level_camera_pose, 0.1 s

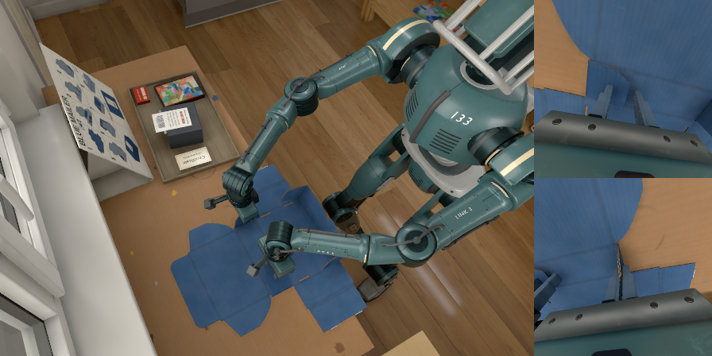R 7 1108 559, 10 99 4, -49 1 87, 2. L 90 1134 415, 0 100 -1, -50 1 86, 36. Base. Camera 1156, 5 85 53, 100 -6 0
R502777390510599504451501587002 L523784354500600499450501586036 B500500500

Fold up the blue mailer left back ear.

R502778390510599505451501587000 L524778351500600499450500586034
